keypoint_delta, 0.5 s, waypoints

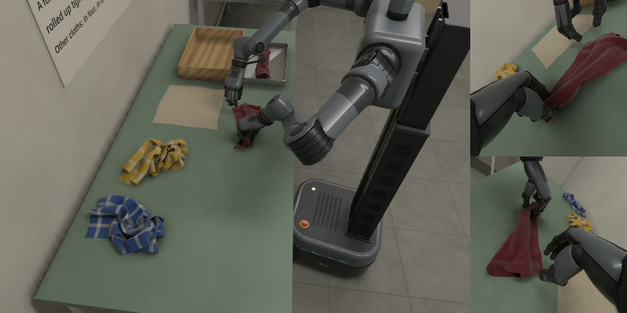R 12 909 1168, 0 100 -1, -42 -1 -91, 32, tips 17 23 124, 26 71 125, 6 71 125, -13 40 67. L 59 945 976, -1 100 0, 97 1 -26, 3, tips 17 -35 125, 24 -54 125, 6 -53 126, -14 -43 56. Base. Camera 963, 1 73 68, 100 -1 0

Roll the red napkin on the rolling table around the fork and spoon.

R500505495497499507502500495t500500500i500499500m500500500r500500500 L500501500495500500504501498t505459480i498519492m500520489r500500500 B500500500
